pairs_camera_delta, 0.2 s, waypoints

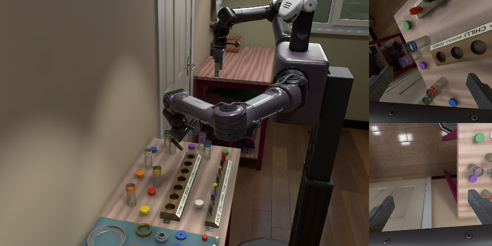R 174 -267 1770, -1 90 45, -23 43 -87, 110. L 18 58 1469, 28 44 85, -62 76 -19, 110. Base. Camera 912, 1 -90 -44

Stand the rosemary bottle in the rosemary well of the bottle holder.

R: position x=+0 y=+0 z=+0 rotation rx=+0.0 ry=+0.0 rz=+0.1 | L: position x=+1 y=-2 z=+9 rotation rx=-3.0 ry=+3.5 rz=+5.2
